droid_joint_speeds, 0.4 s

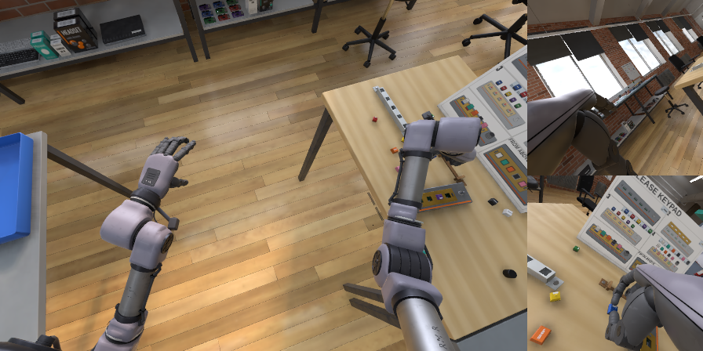R joints 36 9 72 -24 -88 56, 614 -432 60, 0 0 -100, 46 -89 0, 4, tips 15 31 108, 22 55 110, 5 45 63, -12 43 55, -28 40 51. L joints -25 11 138 7 -36 6, 428 271 108, 63 -10 -77, -77 5 -63, 96, tips 15 12 123, 26 -105 124, 5 -106 125, -16 -106 122, -40 -102 103. Torso joints 455. Base. Camera 215 11 683, 36 7 -93, 20 -98 0

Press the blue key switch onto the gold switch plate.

[0.20, -0.12, -0.36, -0.29, -0.25, 0.65, 1.00, 0.000, 0.000, 0.000, 0.000, 0.000, 0.000, 0.000, 0.000, 0.000, 0.000, 0.000, 0.000, 0.000, 0.000, 0.000, 0.00, 0.00, 0.00, 0.00, 0.00, 0.00, 0.00, 0.000, 0.000, 0.000, 0.000, 0.000, 0.000, 0.000, 0.000, 0.000, 0.000, 0.000, 0.000, 0.000, 0.000, 0.000, 0.000, 0.000, 0.000, 0.000]
